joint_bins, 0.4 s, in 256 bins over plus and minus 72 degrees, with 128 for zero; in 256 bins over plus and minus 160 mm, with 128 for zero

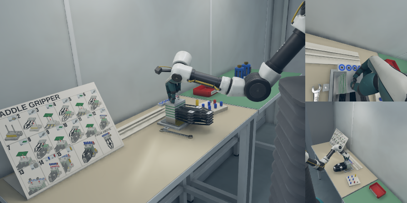R joints 29 3 79 -28 -88 57, 547 -340 979, 0 1 -100, 47 -88 -1, 1, tips 14 36 124, 16 58 125, 6 45 63, -10 42 56, -22 42 51. Torso joints 463. Base. Camera 383 853 1394, 20 -92 -33, -98 -19 -7

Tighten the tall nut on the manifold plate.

148 125 91 120 106 186 0 128 128 128 128 128 128 128 128 128 128 128 128 128 128 128 128 128 128 128
